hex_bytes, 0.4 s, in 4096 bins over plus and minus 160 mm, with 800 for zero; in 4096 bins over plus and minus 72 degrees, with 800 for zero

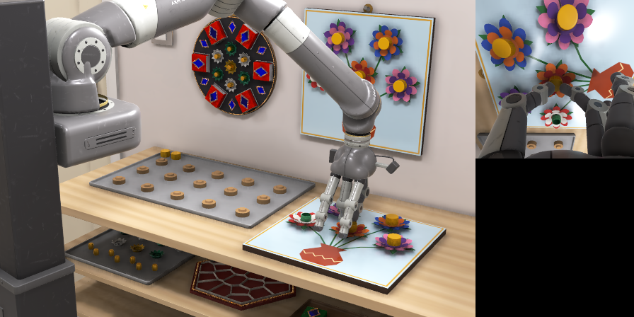R 275 662 1535, -1 100 -1, -56 -2 -83, 8, tips 0 -12 174, 30 108 169, 0 19 177, -30 110 168. Base. Camera 1527, 0 32 95, 100 -1 0

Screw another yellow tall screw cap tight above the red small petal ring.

7FA802797806804756C188006EA82C80088678C8008DD83F80086F7AA800800800
